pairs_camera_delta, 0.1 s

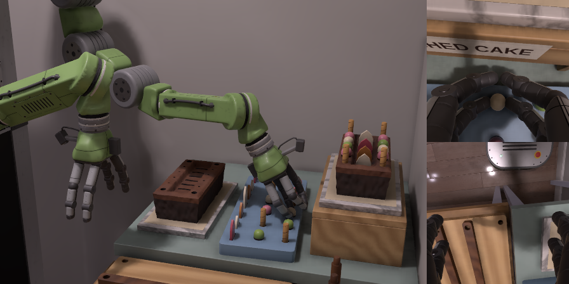R -231 115 1127, 0 95 32, 36 -30 89, 126, tips 18 -74 147, 18 74 147, -18 74 147, -18 -74 147. L 186 145 1246, 52 84 16, -23 31 -92, 2, tips 18 10 144, 18 -8 144, -18 -16 146, -18 17 146. Base. Camera 587, 0 -95 -32

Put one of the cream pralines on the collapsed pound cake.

R: position x=+0 y=+0 z=+0 | L: position x=-5 y=-24 z=-6 grip=-1 thumb thumb_x=+0 thumb_y=+0 thumb_z=+0 index index_x=+0 index_y=+0 index_z=+0 middle middle_x=+0 middle_y=+9 middle_z=-3 ring ring_x=+0 ring_y=-9 ring_z=-3 | base forward=+0 left=+0 turn_left=+0.0
